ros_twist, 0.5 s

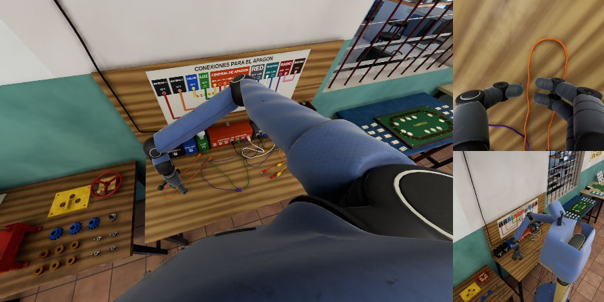R 544 119 36, -1 0 -100, 85 53 0, 19, tips 0 -21 159, 15 20 160, -15 20 160. Base. Head -20 54. Camera 126 -28 884, 55 -20 -81, -34 -94 0

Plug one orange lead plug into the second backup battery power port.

twist: {linear: {x: 0.001, y: 0.001, z: -0.064}, angular: {x: 0.00, y: 0.00, z: 0.00}}
gripper: {position: 0.019}
thumb: {thumb_x: 0.000, thumb_y: 0.000, thumb_z: 0.000}
index: {index_x: 0.000, index_y: 0.000, index_z: 0.000}
middle: {middle_x: 0.000, middle_y: 0.000, middle_z: 0.000}
cmd_vel: {linear: {x: 0.000, y: 0.000}, angular: {z: 0.000}}
head: {pan: 0.00, tilt: 0.00}
